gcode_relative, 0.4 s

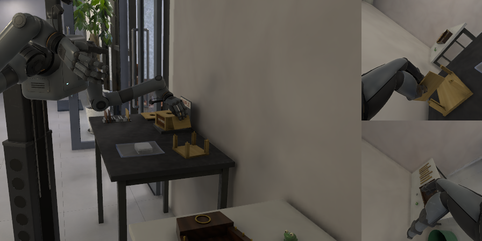R 410 -372 1350, 86 44 -27, 31 -86 -40, 96, tips 17 -13 122, 29 106 123, 6 107 125, -18 107 121. L 502 418 979, 50 -22 -84, -48 73 -48, 0, tips 17 -37 123, 24 -53 124, 6 -52 124, -13 -51 120. Base. Camera 819 -1359 1460, -17 95 -26, 98 18 2

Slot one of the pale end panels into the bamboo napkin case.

T2 G91 G1 X12.4 Y-10.2 Z-4.2 A-0.4 B-0.3 C-2.5 S0.0
